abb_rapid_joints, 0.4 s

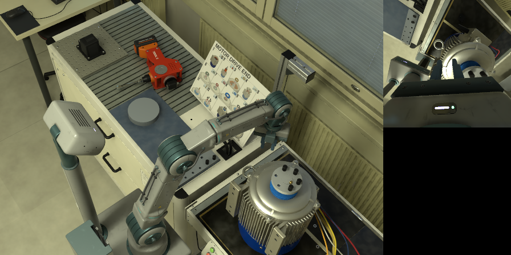R joints 10 14 -1 76 0 90 -48, 528 -93 443, 0 -1 -100, 59 -81 1, 24. Torso joints 597. Base. Camera -273 -620 1798, 38 45 -81, 78 -63 2
MoveAbsJ [10.4,13.6,-0.9,76.3,-0.4,90.0,-47.6], vmax, fine, tool0;
g_MoveTo 24.3;
Set_torso [596.9];
Set_base [0.0,0.0,0.0];

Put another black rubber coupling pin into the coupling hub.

MoveAbsJ [1.8,12.7,2.4,85.8,-1.0,81.5,-30.5], vmax, fine, tool0;
Set_base [-0.1,0.0,0.0];
